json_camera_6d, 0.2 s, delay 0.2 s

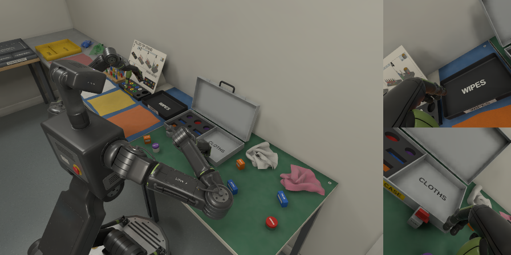R 34 140 1174, 2 79 61, 74 -42 52, 65, tips 15 7 124, 24 86 125, 6 87 125, -10 40 66, -21 39 59. L -327 -254 1451, 2 79 62, -61 50 -61, 96, tips 15 12 123, 21 -106 124, 4 -106 125, -13 -107 122, -28 -104 102. Base. Camera 937, -2 -79 -62
{"right": {"position": [0.034, 0.140, 1.174], "rotation": [-0.672, -0.441, 0.595, 0.740, -0.423, 0.522], "gripper": 0.065, "thumb": [0.015, 0.007, 0.124], "index": [0.024, 0.086, 0.125], "middle": [0.006, 0.087, 0.125], "ring": [-0.010, 0.040, 0.066], "little": [-0.021, 0.039, 0.059]}, "left": {"position": [-0.327, -0.254, 1.451], "rotation": [0.789, 0.365, -0.495, -0.614, 0.498, -0.612], "gripper": 0.096, "thumb": [0.015, 0.012, 0.123], "index": [0.021, -0.106, 0.124], "middle": [0.004, -0.106, 0.125], "ring": [-0.013, -0.107, 0.122], "little": [-0.028, -0.104, 0.102]}, "base": [0.000, 0.000, 0.000]}

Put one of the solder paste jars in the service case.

{"right": {"position": [0.032, 0.175, 1.189], "rotation": [-0.736, -0.400, 0.546, 0.676, -0.464, 0.572], "gripper": 0.051, "thumb": [0.015, 0.014, 0.124], "index": [0.024, 0.081, 0.125], "middle": [0.006, 0.081, 0.125], "ring": [-0.010, 0.041, 0.066], "little": [-0.021, 0.039, 0.059]}, "left": {"position": [-0.327, -0.254, 1.451], "rotation": [0.789, 0.365, -0.495, -0.614, 0.499, -0.611], "gripper": 0.096, "thumb": [0.015, 0.012, 0.123], "index": [0.021, -0.106, 0.124], "middle": [0.004, -0.106, 0.125], "ring": [-0.013, -0.107, 0.122], "little": [-0.028, -0.104, 0.102]}, "base": [0.000, 0.000, 0.000]}
